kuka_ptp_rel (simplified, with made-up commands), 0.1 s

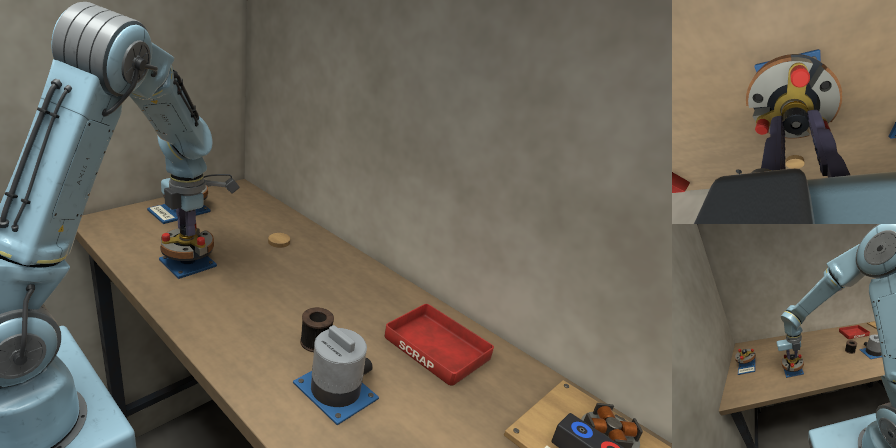R joints -2 22 32 117 -30 53 -151, 437 192 91, 0 0 -100, 0 100 0, 24. Torso joints 431. Camera -22 -714 633, 62 64 -46, 75 -66 9

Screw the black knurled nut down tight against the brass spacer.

PTP_REL {A1 -1.91, A2 -0.56, A3 -2.31, A4 0.33, A5 1.58, A6 -0.46, A7 9.91}
GRIP(0.4)
